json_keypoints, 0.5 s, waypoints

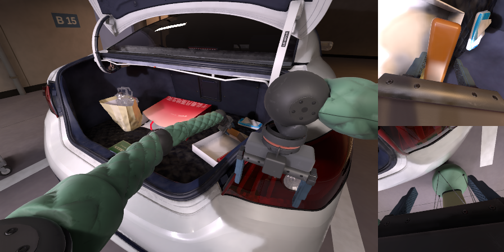R 443 33 440, 0 0 -100, 0 -100 0, 110. L 1176 324 117, 63 -23 -74, 70 -26 67, 60. Camera 141 48 744, 74 45 -50, 52 -86 0
{"right": {"points": [442.8, 33.6, 559.9, 442.7, 98.3, 439.7, 442.6, -31.7, 440.0]}, "left": {"points": [1100.8, 352.0, 205.7, 1204.2, 314.1, 143.3, 1148.3, 334.7, 89.7]}}

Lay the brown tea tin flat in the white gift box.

{"right": {"points": [443.9, 33.7, 559.4, 443.5, 98.3, 439.2, 443.5, -31.7, 439.6]}, "left": {"points": [1101.8, 350.4, 200.7, 1217.7, 308.0, 150.2, 1136.8, 337.8, 72.7]}}
